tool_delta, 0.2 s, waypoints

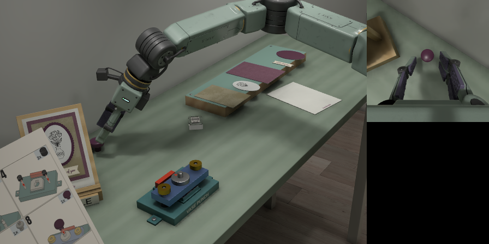R -212 602 1068, -56 83 4, 7 0 100, 53. Base. Camera 660, -2 48 88, 100 4 0

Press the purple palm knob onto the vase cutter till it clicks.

R503500518501500499500 B500500500
